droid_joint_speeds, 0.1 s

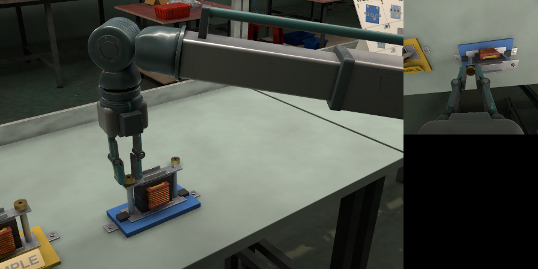R joints 6 97 210 211 0 -97 -127, 919 -94 904, 0 0 -100, -86 -51 0, 18. Torso joints 528. Base. Camera 789 571 1303, 0 -90 -44, -100 0 0

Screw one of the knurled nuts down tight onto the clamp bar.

[0.00, 0.01, 0.000, 0.001, 0.00, -0.01, 0.02, 0.70, 0.000, 0.000, 0.000, 0.00]
